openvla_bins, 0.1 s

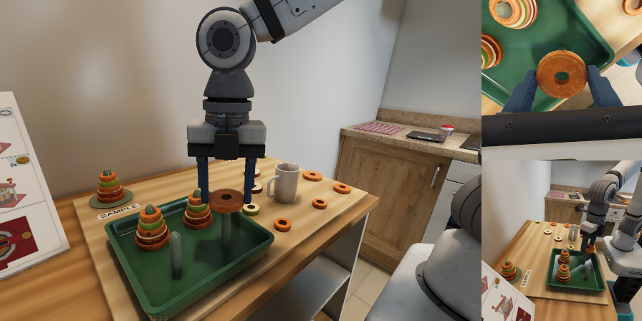R -24 57 376, -3 94 34, 100 2 5, 59. Base. Camera 306, 4 -94 -34

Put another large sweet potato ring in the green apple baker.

127 132 130 128 128 128 132 128 128 128
